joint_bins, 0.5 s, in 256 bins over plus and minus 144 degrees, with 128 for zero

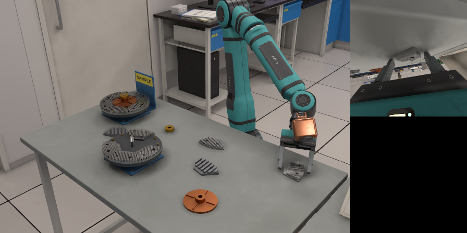R joints -56 -19 138 -64 36 87, 425 337 16, 76 20 -62, -25 97 0, 78. Camera 1467 632 753, -72 -52 -46, -57 82 -4

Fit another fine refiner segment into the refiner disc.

128 128 128 128 128 128 119
